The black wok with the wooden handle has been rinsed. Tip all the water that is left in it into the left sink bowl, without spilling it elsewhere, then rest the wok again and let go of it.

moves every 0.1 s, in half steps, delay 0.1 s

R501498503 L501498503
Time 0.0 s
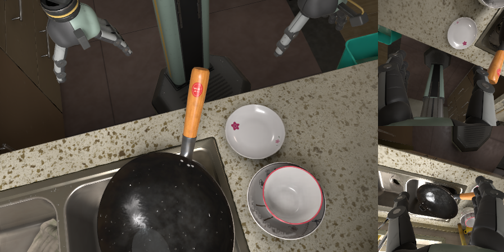C566 R440648350500600500584500554126t500425645i523574647m500574647r477574647e395565411 L557652365500600500416500446126t500576645i523426647m500426647r477426647e581567437

R501510503501500494500t500503500i500496500m500496500r500496500 L493500501496498502500t500496500i500504500m500504500r500504500
R499528502502498485500t500507500i500493500m500493500r500493500 L480504498493494505500t500492500i500508500m500508500r500508500
R498546499504496477500t500510500i500491500m500491500r500491500 L465510496489488507500t500490500i500510500m500510500r500510500
R498560496506494469500t500510500i500490500m500490500r500490500 L456512493487486511500t500490500i500510500m500510500r500510500
R500566491505494466500t500509500i500490500m500490500r500490500 L452514491484484512500t500491500i500510500m500510500r500510500
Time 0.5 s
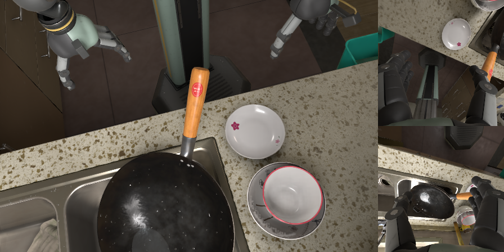C566 R440656349513599503583488555114t500433646i523565647m500565647r477565647e389572410 L552654363496600494420493441113t500567645i523436647m500436647r477436647e584568437

R506564490506494465500t500507499i500489499m500489499r500489499 L452516491483484513500t500492500i500510500m500510500r500510500
R511560485506494465500t500506499i500489499m500489499r500489499 L454518492483484513500t500494500i500511500m500511500r500511500
R514558483505494466500t500506500i500489500m500489500r500489500 L456518493483484513500t500494500i500511500m500511500r500511500
R518560476505494466500t500507499i500490500m500490500r500490500 L456518493483484513500t500493500i500504500m500504500r500504500
R522558469505496466500t500508499i500489500m500489500r500489500 L456520493483484513500t500492499i500504500m500504500r500504500
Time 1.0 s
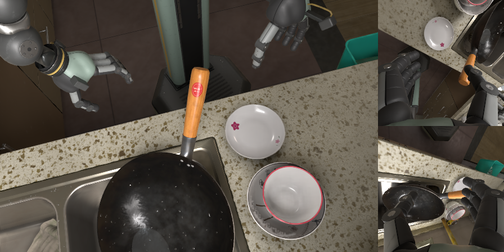C566 R443674345544589511570458558088t500443645i523548646m500548646r477548646e378591406 L538659359487596477431475432087t500557646i523451647m500451647r477451647e592575436

R530558459506496465500t500509500i500489500m500489500r500489500 L457522491484484512500t500491499i500503500m500503500r500503500
R537558452506494465500t500510500i500488500m500488500r500488500 L458522492484484512500t500499500
R543556444505496471500t500510500i500488500m500488500r500488500 L460522493483484513500t500489500i500509499m500509499r500509499
R551550435502498480500t500510500i500495500m500495500r500495500 L462522494483484513500t500499500i500501500m500501500r500501500
R556542430500498488500t500510500i500495500m500495500r500495500 L465522496483484513500
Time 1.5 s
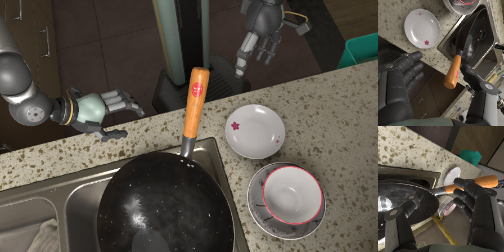C566 R453690331568571519551436557058t500455645i523532647m500532647r477532647e379609391 L526666355481590460446457428071t500547645i523458646m500458646r477458646e595581433

R556536430t500510500 L467524497484484512500t500500499
R557534429t500511500 L467524497484484512500
R557532429t500507499i500496499m500496499r500496499e589606420 L468526496483484513500t500499500
R558530430t500501500i500499500m500499500r500499500e595554423 L472524496483484513500
R560528426t500502500e601516424 L478526499484484512500
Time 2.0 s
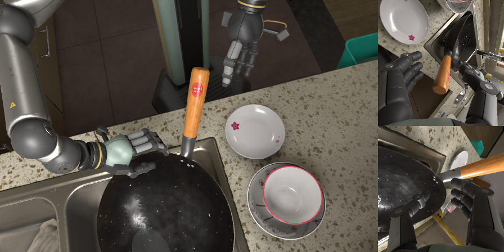C566 R468701311571568520548433557041t500468645i523527646m500527646r477527646e395641369 L517673353479580444464440429073t500547645i523455647m500455647r477455647e594588428

R556528430t500506499i500498500m500498500r500498500e605498428 L481524501484486512500
R549528434t500514497i500493499m500493499r500493499e615486432 L481522501484486512500
R542528443500502500500t500501500i500501500m500501500r500501500e624480439 L487520499487488511500
R532524456e617478452 L490516501491490508500
R520516470e598482468 L495510502493492505500
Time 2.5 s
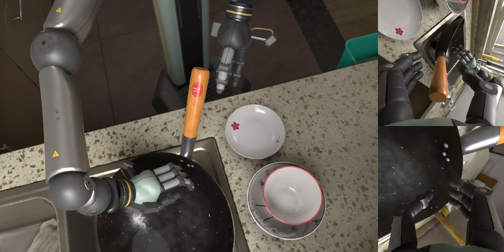C566 R483709293571567521547433557033t500475644i523525646m500525646r477525646e424641351 L512679351479570431479428434073t500547645i523455647m500455647r477455647e592596423

R506504485498502503500 L496502502
hold
hold
R500500509
hold
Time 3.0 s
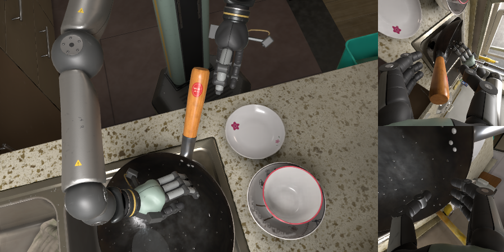C566 R484710289570568520549434557039t500471645i523528646m500528646r477528646e437638347 L511680351480567429482426435073t500547645i523455647m500455647r477455647e591597422

hold
L502498504
L504498505
hold
hold
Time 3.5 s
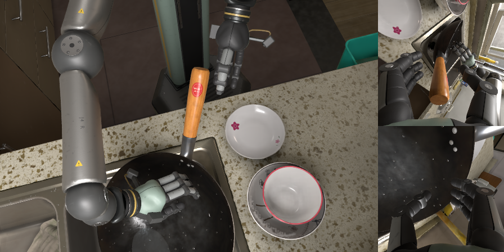C566 R484711289570568520549434557039t500471645i523528646m500528646r477528646e437638347 L512680351480568429482426435073t500547645i523455647m500455647r477455647e591597422

hold
R503518511494496499500e495514502 L493500505t500497500i500503500m500503500r500503500
R506540515489490496500e483522506 L481502505i500501500m500501500r500501500e480498491
R512548523486486497500e465524513 L468504505t500488499i500506500m500506500r500506500
R517542530484484496500e458522517 L461506503t500498500i500502500m500502500r500502500
R521528535489490496500e460524518 L456510505t500494500i500504500m500504500r500504500
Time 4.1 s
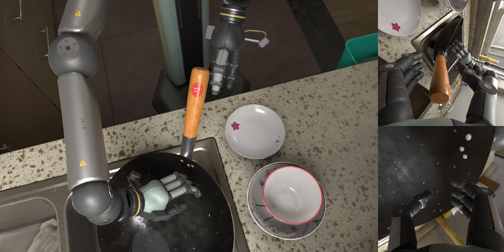C566 R485718290570568520543437564039t500471645i523528646m500528646r477528646e432641349 L508681351480568429482426435067t500543645i523457647m500457647r477457647e587597420

R524512534494496499500e465522517 L457512503t500502500i500501500m500501500r500501500
R521502528 L459514500
R518498522498500499500 L465516496i500499500m500499500r500499500
R514496520 L476514493
R514498520 L486510492
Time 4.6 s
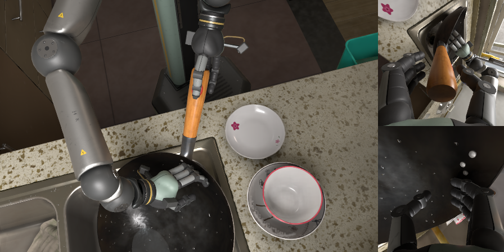C566 R490722297570568519539440570039t500471645i523526646m500528646r477528646e421646353 L497685350480568429482426435063t500541645i523460647m500460647r477460647e577600415

R512500519i500505501 L494504499
Ri500509502
Ri500511502
Ri500513503
Ri500515503
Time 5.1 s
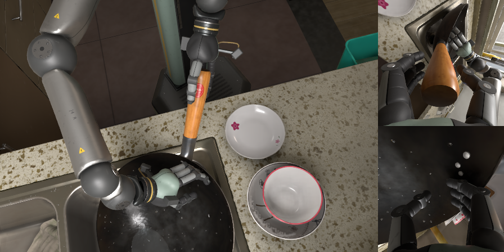C566 R491722298571568519539440570039t500471645i523519645m500527646r477528646e420646354 L495687349480568429482426435064t500542645i523459647m500459647r477459647e575602414

Ri500517503
Ri500518503
Ri500520502 L502496508
Ri500521502
Ri500522502
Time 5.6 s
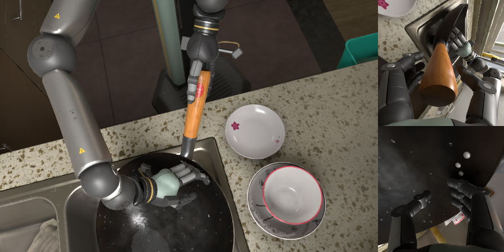C566 R491722298571568520538440570039t500471645i523521646m500528646r477528646e420646354 L495687349480568429482426435064t500542645i523459647m500459647r477459647e575602414

Ri500522502
Ri500523502
Ri500524501
L504500505
Ri500525501 L507504504
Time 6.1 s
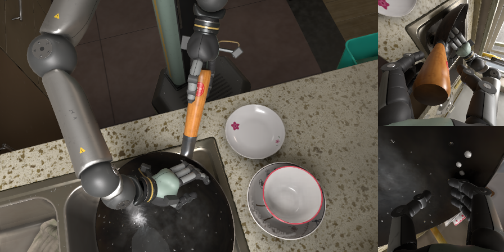C566 R491723298571568519538440570039t500471645i523523646m500528646r477528646e419646354 L495686349480568429482426435064t500542645i523459647m500459647r477459647e575602414

L509506505
R513496514i500524501
Ri500524501
L502498505t500499500i500501500r500501500
L502498505t500495500i500504500r500504500
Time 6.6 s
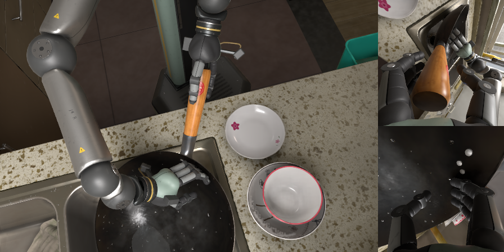C566 R491723298571568519538440570039t500471645i523527646m500528646r477528646e419646354 L496688349480567429482426435064t500542645i523459647m500459647r477459647e576602414

Ri500524501 Li500505500r500505500
Lt500495500i500505500r500505500
Lt500495500i500505500r500505500
Ri500524501 Lt500495500i500505500r500505500
Ri500524502 Lt500495500i500505500r500505500
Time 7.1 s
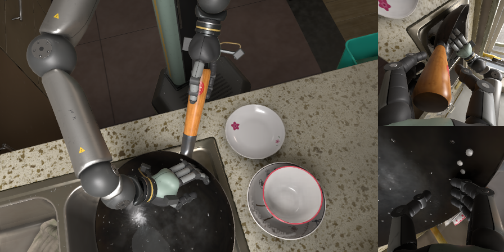C566 R491723298571568519538440570039t500471645i523527646m500528646r477528646e419646354 L496688349480568429482426435059t500537645i523465647m500459647r477465647e576602414

Lt500495500i500505500r500505500
Lt500495500i500506500r500506500
Lt500495500i500506500r500506500
Lt500495500i500506500r500506500
Lt500495500i500506500r500506500
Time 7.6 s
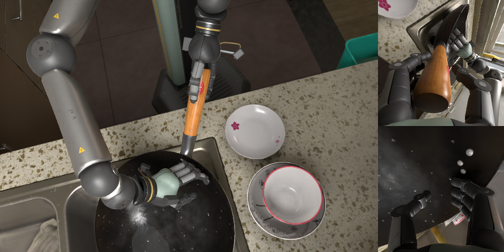C566 R491723298570568519539440570039t500471645i523528646m500528646r477528646e419646354 L496688349480568429482426435053t500530645i523473647m500459647r477473647e576602414

Lt500495500i500501500r500506500
R514498512 Lt500495500r500506500
Lt500495500r500506500
Ri500523502 Lt500501500r500507499
Lt500501500r500507499
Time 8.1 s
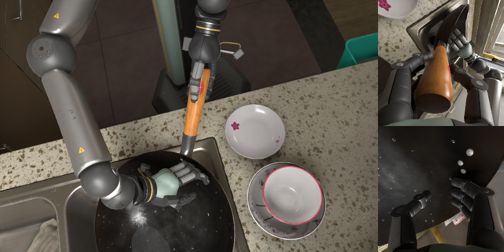C566 R491722298570568519538440570039t500471645i523528647m500528646r477528646e419646354 L496688349480568429482426435047t500524645i523475647m500459647r477479648e576602414

Lr500508499
hold
Lr500508499
Lr500508499
Lr500508499
Lr500509499
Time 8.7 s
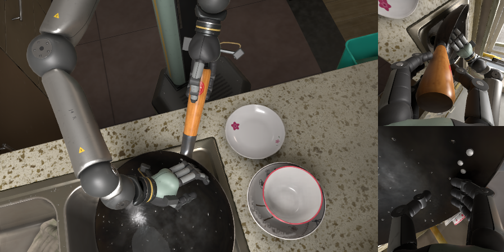C566 R491722298570568519539440570039t500471645i523528647m500528646r477528646e419646354 L496688349480568429482426435049t500526645i523475647m500459647r477485648e576602414

Lr500509499
Lr500510498
Lt500490497i500506498m500505499r500508496
Lt500479493i500512497m500511499r500513494
Lt500470487i500517495m500516498r500517491
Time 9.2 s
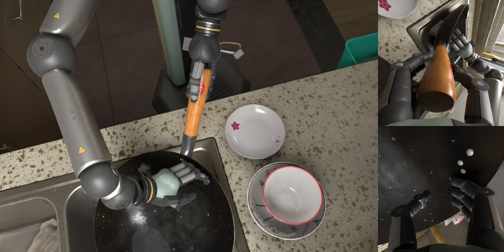C566 R491722298570568519539440570039t500471645i523528647m500528646r477528646e419646354 L496688349480568429482426435046t500525645i523475647m500462646r477488648e576602414

Lt500476490i500515496m500509499r500516493
Lt500482492i500513496m500503499r500515493
Lt500482493
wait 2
R505498503
R498494496t500498500i500525501m500502500r500502500
R492478493508506498500t500494500i500527499m500506500r500506500 Lt500480492i500514496m500504499
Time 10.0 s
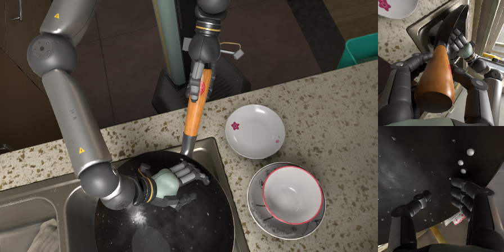C566 R491722298570568520538440570039t500471645i523530647m500528646r477528646e420646354 L496688349480568429482426435039t500523644i523476647m500467646r477488648e576603414

R488462498515512494500t500491500i500526497m500509500r500509500 Lt500477491i500515496m500506500r500517493
R483450506521516491500t500489500i500524496m500511500r500511500e494482499 Lt500475489i500516495m500507499r500518492
R475440516527520490500t500488500i500521495m500511500r500511500 L502496508t500473488i500517495m500508499r500519492
R469438526528520491500
R468448537528520491500i500490501e446490527
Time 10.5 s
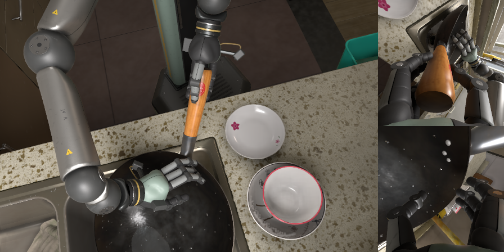C566 R486712296576561521542428556061t500460645i523561645m500539646r477539646e418642354 L496688348480568429482426435038t500523644i523476647m500468646r477488648e575603414

R470452545529520489500i500481503m500502500
R469456554529520489500i500481503
R472462558527520490500
R474466561527520490500
R478472563527520490500
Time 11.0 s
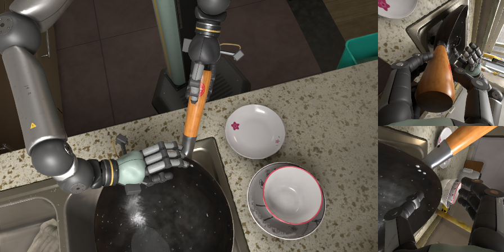C566 R477700307585549520543414526071t500455645i523546647m500543646r477543646e398640367 L495688348480568429482426435038t500523644i523476647m500468646r477488648e575603414

R481478563527520490500
R484482560527518490500 L503494511
R488484562527518488500
R492486558527520488500e481456526
R494490554529520489500
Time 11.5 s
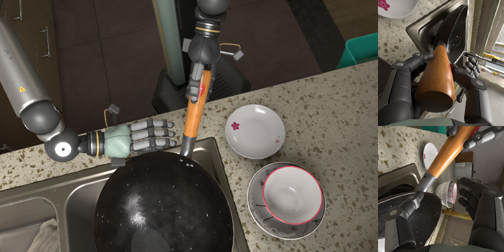C566 R472695322592537515538407496071t500455645i523544647m500543646r477543646e383624381 L495688348480568429482426435038t500523644i523476647m500468646r477488648e575603414

R498494547527520488500
R502500545527520490500
R510502540527520490500
R514504536527520490500
R520506530527520488500
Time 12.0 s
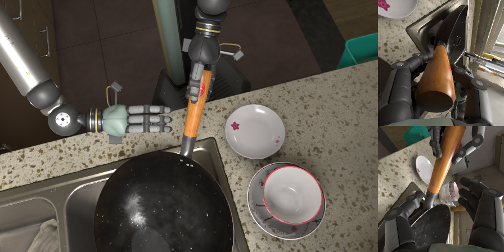C566 R472694334597525505525410465071t500455645i523544647m500543646r477543646e380618386 L495688348480568429482426435038t500523644i523476647m500468646r477488648e575603414

R523506524527520488500
R528508520528520491500
R531510515527520492500
R541512509521516491500
R550514505515512494500
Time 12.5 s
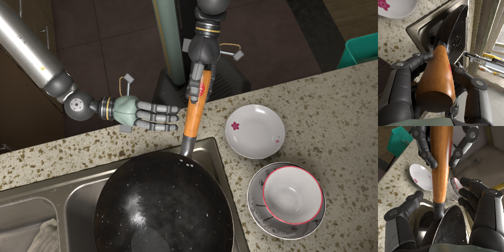C566 R478697339598516491508421439071t500455645i523544647m500543646r477543646e380621386 L495688348480568429482426435038t500523644i523476647m500468646r477488648e575603414

R546510503508506498500
R538504501
R522502501
R510498503
hold
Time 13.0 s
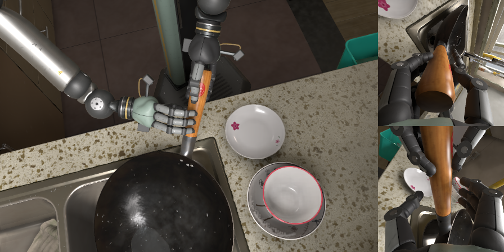C566 R489700338598514487502426433071t500455645i523544647m500543646r477543646e382628383 L496688348480568429482426435038t500523644i523476647m500468646r477488648e575603414

hold
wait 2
R502496505
R502494508
hold
hold
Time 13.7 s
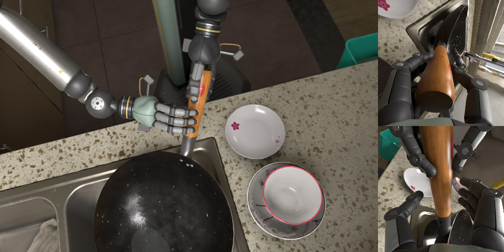C566 R489699339598514487502426433071t500455645i523544647m500543646r477543646e382628383 L495688348480568429482426435038t500523644i523476647m500468646r477488648e575603414

hold
R511500501t500502500i500497499m500497500r500497500
R518502496t500504500i500495499m500495500r500495500
R519502495t500505500i500495500m500495500r500495500
R515502497t500505500i500495500m500495500r500495500
Rt500505500i500495500m500495500r500495500
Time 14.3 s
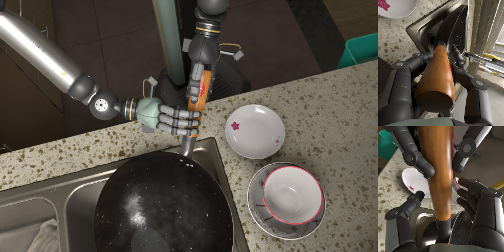C566 R492700337598514487502425433064t500457645i523540646m500540646r477540646e382630382 L495688348480568429482426435038t500523644i523476647m500468646r477488648e575603414

Rt500501500i500499500m500499500r500499500
Rt500507500i500497500m500497500r500497500
Rt500501500i500499500m500499500r500499500
Rt500504500i500496500m500495500r500495500
Rt500505500i500495500m500495500r500495500
Rm500495500r500495500
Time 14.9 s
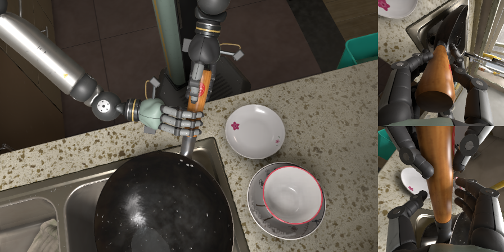C566 R493701337598514487502426433054t500463645i523536646m500535646r477535646e383631382 L495688348480568429482426435038t500523644i523476647m500468646r477488648e575603414

Rt500505500i500495500m500495500r500495500
Rt500505500i500496500m500495500r500495500
Rt500505500i500496500m500495500r500495500
Rt500505500i500496500m500495500r500495500
Rt500505500i500496500m500495500r500495500
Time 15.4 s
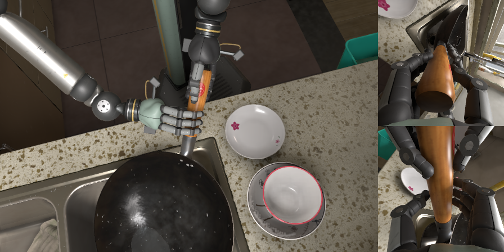C566 R493701337598514487502426433039t500470645i523529646m500527646r477527646e383631382 L495688348480568429482426435038t500523644i523476647m500468646r477488648e575603414

Rt500505500i500496500m500495500r500495500 Lt500474489m500508498r500518492
Rt500505500i500496500m500495500r500495500
Rt500505500i500496500m500500501r500495500
Rt500499500i500499500m500501500r500495500
Rt500507498i500497499m500495498r500497499
Rt500518493i500491497m500489496r500492497
Rt500527488i500486496m500485495r500487495
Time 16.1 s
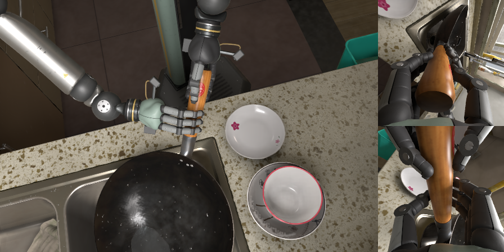C566 R493701337598514487502426433029t500476645i523524646m500522647r477520647e383631382 L495688348480568429482426435038t500524645i523476647m500468646r477488648e575603414

Rt500526488i500485496m500485495r500487495
Ri500484495m500485495r500487495
Ri500485495m500485495r500487495
Rt500521491i500485495
Rr500488496
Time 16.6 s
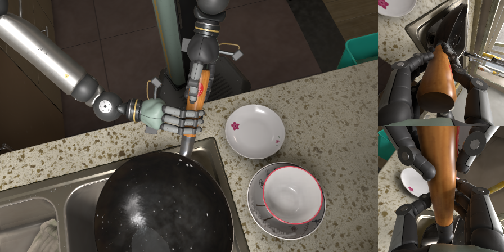C566 R494701337598514487502426433016t500483642i523520646m500517645r477515645e383632381 L495688348480567429482426435038t500524645i523477647m500468646r477488648e575603414

L510498510
Rt500515494i500490497m500490497r500491497
R494494503t500505498i500497499m500497499r500497499
R491494504t500499500i500501500m500501500r500501500
R488492505r500501500
R487492506t500500499i500501500m500501500r500501500
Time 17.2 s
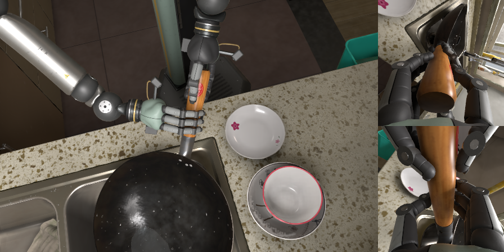C566 R494701337598514487502426433018t500482643i523520646m500518646r477516645e383631381 L495688348480567429482426435038t500524645i523477647m500468646r477489648e575603414

R485492506t500501499r500501500
R483494506t500500498i500502499m500502499r500503499
R481494505t500495499i500506499m500507499r500509499
R483494506t500502500i500498500m500498500r500499500
Rt500515496i500490498m500489498r500489498
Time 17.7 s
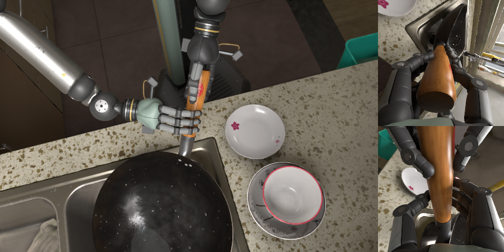C566 R491700337598514487502426433032t500474644i523526646m500524646r477523646e382630382 L495688348480567429482426435038t500524645i523477647m500468646r477489648e575603414

R496496507t500526491i500483496m500482496r500482496
Rt500530488i500482495m500481494r500481494
hold
hold
Lt500486495i500508498m500504499r500508497
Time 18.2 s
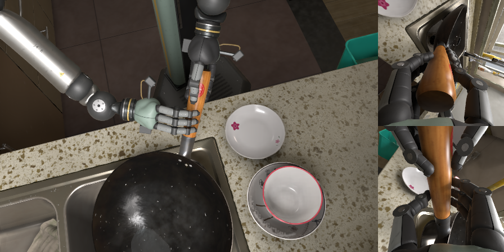C566 R490700337598514487502426433031t500474644i523525647m500524647r477522647e382629383 L495688348480567429482426435038t500524645i523477647m500468646r477489648e575603414

L506492513t500499500i500501500m500501500r500501500
L508490514t500501500i500499500m500499500r500499500
L509488517
L510482522t500499499i500499499m500498500r500500499
L514472531t500499499i500498500m500498500r500500499
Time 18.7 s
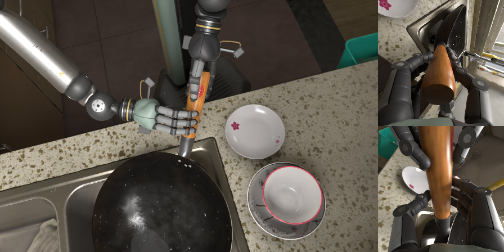C566 R489700337598515487502426433031t500475644i523526647m500524647r477522647e382629383 L496687350480567429482426435042t500528646i523476647m500468646r477485649e576602414

L519456548t500503499i500495500m500495500r500497498
L526442563t500507499i500492500m500491500r500491497
R503494511 L538440563t500511499i500490500m500488501r500486497e537450532
R505492512 L552446550t500512500i500489500m500487501r500478497e550458538
R505486512501500498500 L570464526t500511500i500488500m500488501r500476498e570480539
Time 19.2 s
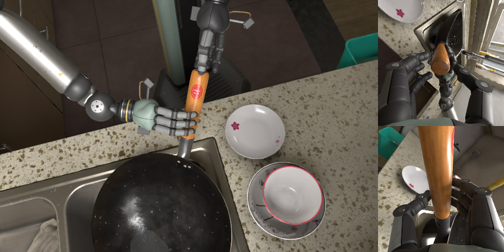C566 R489700336598515487502426433031t500475644i523526647m500524647r477522647e382629383 L502674363480567429482426435061t500536645i523467647m500457646r477473646e582593420

R507476511503500495500 L584482502t500511500i500488500m500488500r500483500e585502541
R511462513506498494500 L588498488t500511500i500488500m500489500r500489501e589520541
R512448516508498493500 L586504482t500512501i500488500m500489500r500491502e580528541
R514434520512498491500 L577504482t500508500i500493500r500494501e566526538
R513420521514496487500 L566504485t500505500m500497500e556528532
